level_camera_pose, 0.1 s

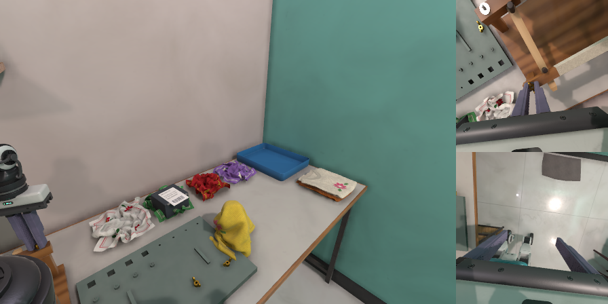R 356 197 27, 0 100 0, 66 0 -75, 128. L -522 463 424, 0 100 0, -94 0 -34, 13. Base. Head 49 24. Camera 612, 0 41 91, 100 0 0
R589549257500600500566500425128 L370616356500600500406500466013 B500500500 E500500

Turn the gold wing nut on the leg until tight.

L370616356500600500406500466044
